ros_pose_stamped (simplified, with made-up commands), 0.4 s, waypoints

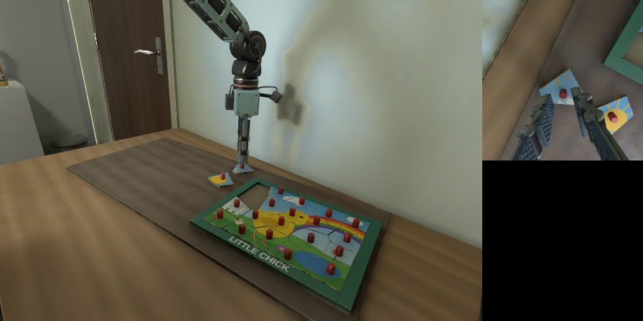R 663 54 781, 0 1 -100, -64 -77 -1, 28. Base. Camera 168 -403 1061, 67 62 -41, 69 -72 4
pose: {position: {x: 0.6634, y: 0.0537, z: 0.7810}, orientation: {x: -0.939, y: 0.343, z: 0.000, w: 0.003}}
gripper: {position: 0.0278}
base: {forward: 0.0000, left: 0.0000, turn_left: 0.000}

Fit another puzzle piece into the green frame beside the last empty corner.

pose: {position: {x: 0.6642, y: 0.0526, z: 0.7636}, orientation: {x: -0.940, y: 0.342, z: -0.002, w: 0.000}}
base: {forward: -0.0001, left: 0.0000, turn_left: 0.000}
